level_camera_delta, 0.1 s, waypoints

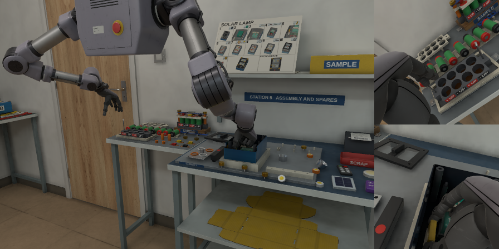R 197 388 1150, -34 92 21, 61 5 79, 12, tips 13 27 124, 22 64 125, 5 45 63, -12 43 56, -28 40 51. L -407 273 1483, 0 100 0, -48 0 -87, 96, tips 15 12 123, 26 -105 124, 5 -106 125, -16 -106 122, -40 -102 103. Base. Camera 451, -1 23 97, 100 3 0

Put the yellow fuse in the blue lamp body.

R500506501500500500488t506529489i498473488m500500500r500498502l500499501 L500500500t500500500 B500500500
